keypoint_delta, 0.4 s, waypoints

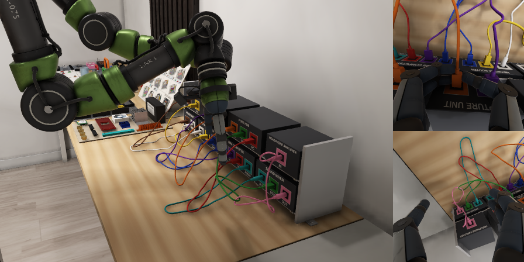R 48 310 741, 9 98 15, -10 -14 98, 112, tips 0 -65 145, 12 64 146, -12 65 147. L 53 390 1088, 8 100 1, -41 2 91, 8, tips 0 11 127, 12 -12 129, -12 -15 130. Base. Camera 1305, 0 36 93, 100 0 0

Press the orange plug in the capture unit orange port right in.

R500500500500501495499499504t500500500i500500500m500501500 L501500501488501521508500480t500514503i500489502m500493501
